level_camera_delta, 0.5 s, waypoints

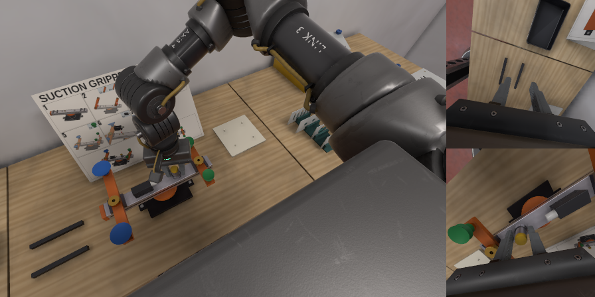R -137 547 290, 0 100 -1, -99 0 -15, 31. L -535 442 93, 0 100 0, -57 0 82, 40. Base. Head -30 56. Camera 1520, 0 83 56, 100 0 0

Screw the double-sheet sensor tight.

R499499500500377500500 L500500500 B500500500 E501500
